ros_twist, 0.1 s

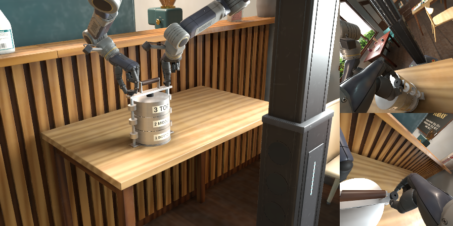R 483 -89 221, 10 -7 -99, 84 -53 12, 13, tips 16 27 125, 15 66 125, 7 45 62, -10 43 56, -22 42 51. L 486 87 221, -12 -5 -99, 90 43 -13, 12, tips 15 -28 124, 15 -67 126, 7 -45 63, -10 -43 56, -22 -42 51. Base. Camera -528 814 579, 70 -63 -34, -68 -74 -2

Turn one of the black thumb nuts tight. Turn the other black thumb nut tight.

right_twist: {linear: {x: 0.000, y: 0.000, z: 0.000}, angular: {x: 0.00, y: 0.00, z: 0.00}}
right_gripper: {position: 0.017}
right_thumb: {thumb_x: -0.001, thumb_y: -0.017, thumb_z: 0.000}
right_index: {index_x: 0.000, index_y: 0.017, index_z: 0.000}
right_middle: {middle_x: 0.000, middle_y: 0.000, middle_z: 0.000}
right_ring: {ring_x: 0.000, ring_y: 0.000, ring_z: 0.000}
right_little: {little_x: 0.000, little_y: 0.000, little_z: 0.000}
left_twist: {linear: {x: 0.000, y: 0.000, z: 0.000}, angular: {x: 0.00, y: 0.00, z: 0.00}}
left_gripper: {position: 0.016}
left_thumb: {thumb_x: 0.002, thumb_y: 0.015, thumb_z: 0.002}
left_index: {index_x: -0.001, index_y: -0.019, index_z: 0.001}
left_middle: {middle_x: 0.000, middle_y: 0.000, middle_z: 0.000}
left_ring: {ring_x: 0.000, ring_y: 0.000, ring_z: 0.000}
left_little: {little_x: 0.000, little_y: 0.000, little_z: 0.000}
cmd_vel: {linear: {x: 0.000, y: 0.000}, angular: {z: 0.00}}
